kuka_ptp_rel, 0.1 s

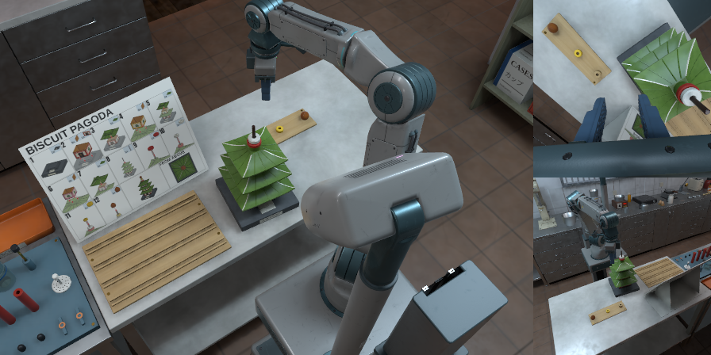R joints 57 23 70 90 -22 83 -41, 521 -39 314, -1 0 -100, -82 57 1, 38. Torso joints 483. Base. Camera -240 425 1195, 49 -30 -82, -53 -85 -1

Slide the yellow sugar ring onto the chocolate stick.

PTP_REL {A1 -2.11, A2 2.88, A3 -2.97, A4 -2.39, A5 -1.91, A6 -0.41, A7 3.39}
